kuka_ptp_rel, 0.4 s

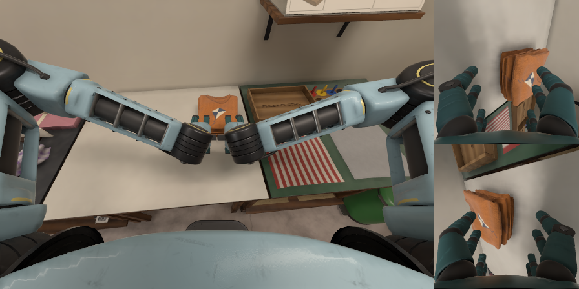R joints 100 29 -107 134 -133 87 109, 429 -53 107, 67 1 -74, -74 -1 -67, 97, tips 18 -57 132, 19 55 132, -19 55 132, -19 -55 132. L joints 108 26 -113 133 -129 83 115, 428 51 107, 67 1 -75, 75 1 67, 96, tips 19 57 132, 19 -55 132, -19 -55 132, -19 55 132. Torso joints 628. Base. Head 0 57. Camera 123 0 514, 54 0 -84, 0 -100 0

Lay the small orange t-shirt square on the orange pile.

R: PTP_REL {A1 1.69, A2 2.64, A3 4.07, A4 0.50, A5 9.21, A6 -0.15, A7 -4.31}
R: GRIP(111.7)
R: SET_thumb({thumb_x 0.0, thumb_y -2.0, thumb_z -0.6})
L: PTP_REL {A1 2.01, A2 3.09, A3 3.69, A4 0.75, A5 8.79, A6 -0.92, A7 -4.55}
L: GRIP(111.7)
L: SET_thumb({thumb_x 0.0, thumb_y 3.0, thumb_z -1.4})
